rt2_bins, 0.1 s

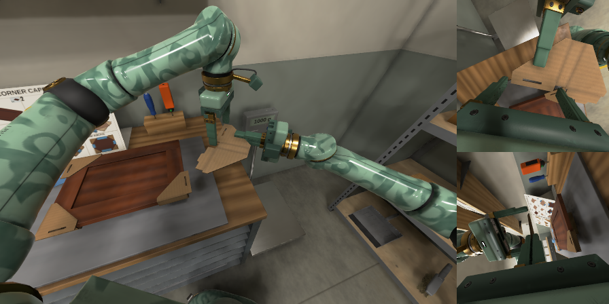R 495 57 216, 9 100 0, 0 0 -100, 2. L 500 113 228, -1 0 -100, -100 9 1, 98. Base. Head 12 45. Camera 160 17 490, 69 15 -71, 21 -98 0

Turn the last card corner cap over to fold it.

0 128 128 128 128 128 128 255 128 128 130 128 128 128 27 128 128 128 128 128
